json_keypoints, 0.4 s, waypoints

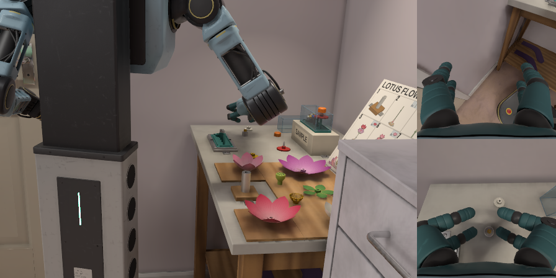R 532 -314 842, 73 22 -64, 29 -96 0, 30, tips 19 -23 109, 19 23 109, -19 23 109, -19 -23 109. L 315 230 807, 67 -47 -57, -57 -82 0, 112, tips 19 66 131, 19 -66 131, -19 -66 131, -19 66 131. Base. Camera -1006 -428 1218, 95 15 -29, 17 -99 4
{"right": {"points": [443.5, -340.5, 919.1, 524.2, -289.7, 842.0, 538.8, -337.6, 842.0], "thumb": [18.6, -23.4, 108.8], "index": [18.6, 22.9, 108.8], "middle": [-18.6, 22.9, 108.8], "ring": [-18.6, -22.9, 108.8]}, "left": {"points": [234.0, 285.7, 875.9, 277.4, 175.7, 806.8, 352.3, 284.0, 807.0], "thumb": [18.6, 66.1, 131.0], "index": [18.6, -66.1, 131.0], "middle": [-18.6, -66.1, 131.0], "ring": [-18.6, 66.2, 131.0]}, "base": [0.0, 0.0, 0.000]}

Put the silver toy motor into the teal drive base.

{"right": {"points": [447.6, -344.2, 881.7, 528.2, -293.3, 804.6, 542.8, -341.2, 804.5], "thumb": [18.6, -23.5, 108.8], "index": [18.6, 22.8, 108.6], "middle": [-18.6, 22.8, 108.6], "ring": [-18.6, -22.8, 108.6]}, "left": {"points": [233.9, 285.8, 875.9, 277.2, 175.8, 806.8, 352.2, 284.1, 807.0]}}
